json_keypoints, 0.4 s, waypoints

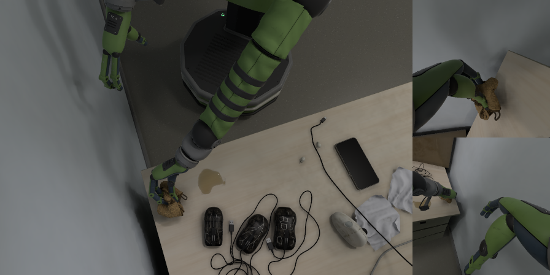R 644 -75 287, 0 0 -100, 100 0 0, 118, tips 15 -28 141, 23 110 144, 6 110 144. L 885 134 59, 56 27 -78, -54 84 -10, 12, tips 14 -22 147, 23 -49 144, 6 -49 144. Camera 922 276 945, -27 -14 -95, -44 90 0
{"right": {"points": [644.0, -75.3, 407.4, 574.7, -75.4, 287.6, 712.8, -75.3, 287.3], "thumb": [15.1, -27.7, 140.8], "index": [23.2, 110.2, 143.8], "middle": [6.2, 110.4, 143.8]}, "left": {"points": [817.9, 101.7, 152.8, 876.8, 147.5, 57.5, 894.2, 120.4, 60.7], "thumb": [13.8, -21.5, 146.8], "index": [23.3, -49.0, 143.5], "middle": [5.7, -48.6, 144.2]}}

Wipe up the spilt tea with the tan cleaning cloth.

{"right": {"points": [644.1, -75.2, 407.2, 575.0, -75.4, 287.3, 713.1, -75.3, 287.2]}, "left": {"points": [795.5, 85.8, 122.3, 857.0, 127.1, 27.3, 867.8, 110.4, 29.2], "thumb": [15.8, -30.5, 146.8], "index": [22.3, -47.0, 141.5], "middle": [5.7, -49.6, 142.1]}}
